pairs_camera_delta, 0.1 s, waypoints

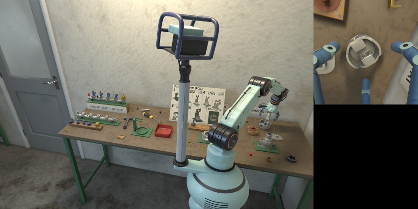R 829 108 1628, -6 79 62, 54 -50 68, 102, tips 0 -59 147, 51 29 147, -51 29 147. Base. Camera 996, -3 -87 -49

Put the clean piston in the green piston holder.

position x=+1 y=+24 z=+14 rotation rx=+0.3 ry=+0.3 rz=-0.6 grip=-1 thumb thumb_x=+0 thumb_y=+0 thumb_z=+0 index index_x=+1 index_y=+0 index_z=+0 middle middle_x=-1 middle_y=+0 middle_z=+0 | base forward=+0 left=+0 turn_left=+0.0
